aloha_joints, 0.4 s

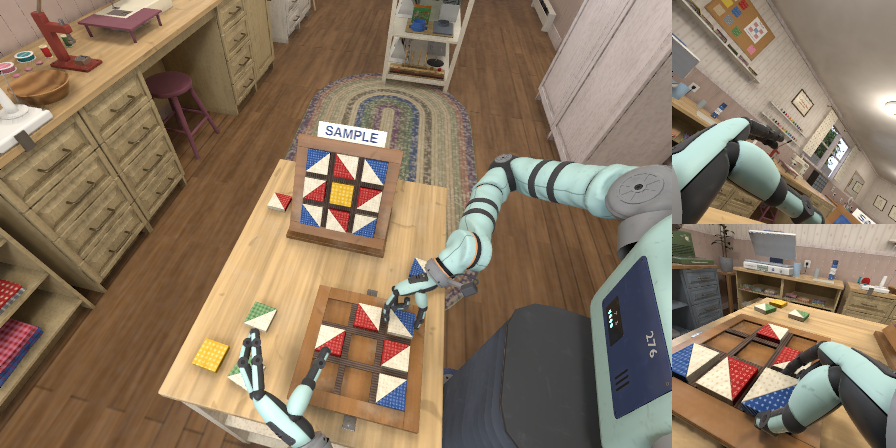R joints 48 50 -63 131 39 -63 113, 394 -12 35, -11 59 -80, 98 17 0, 33, tips 13 9 105, 13 70 105, 6 38 53. L joints 25 60 -21 113 44 12 94, 537 189 254, 22 -97 14, -92 -25 -29, 81, tips 13 10 103, 18 -89 104, 3 -89 105. Torso joints 204. Base. Camera 430 315 705, 22 -59 -77, -92 -38 3
[0.442, 1.056, -0.363, 1.968, 0.774, 0.205, 1.634, 1.00, 0.013, 0.010, 0.103, 0.018, -0.089, 0.104, 0.003, -0.089, 0.105, 0.833, 0.876, -1.093, 2.279, 0.689, -1.105, 1.973, 0.41, 0.013, 0.009, 0.105, 0.013, 0.070, 0.105, 0.006, 0.038, 0.053, 0.204, 0.000, 0.000, 0.000]

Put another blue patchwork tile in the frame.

[0.442, 1.055, -0.363, 1.968, 0.774, 0.204, 1.634, 1.00, 0.013, 0.010, 0.103, 0.018, -0.089, 0.104, 0.003, -0.089, 0.105, 0.823, 0.875, -1.096, 2.260, 0.675, -1.079, 1.958, 0.22, 0.014, 0.024, 0.104, 0.014, 0.057, 0.104, 0.006, 0.038, 0.053, 0.204, 0.000, 0.000, 0.000]
